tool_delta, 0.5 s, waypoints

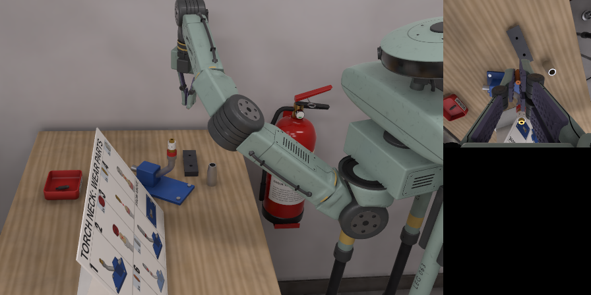R -56 640 1247, 0 100 1, 95 0 -32, 6. Base. Camera 863, 3 54 84, 100 -6 0

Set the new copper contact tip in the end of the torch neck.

R390507491500500470498 B500500500
